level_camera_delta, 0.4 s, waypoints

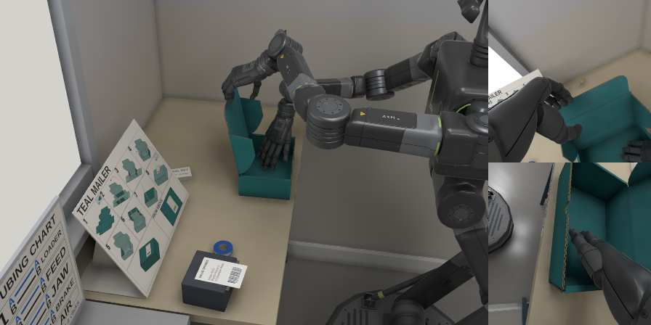R 149 1056 1531, 17 94 28, -55 33 -77, 30, tips 55 104 75, 27 143 97, 4 155 100, -17 145 97, -39 121 87. L 0 767 1402, -6 97 25, 99 9 -13, 44, tips 15 -17 124, 21 -76 126, 4 -76 125, -12 -77 122, -28 -79 109. Base. Camera 1901, 0 59 81, 100 -1 0

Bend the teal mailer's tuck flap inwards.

R508517508510502490485t500500500i500500500m498470524r500500500l499501498 L462530522504500495501t500500500i500500500m500500500r500500500l500500500 B500500500
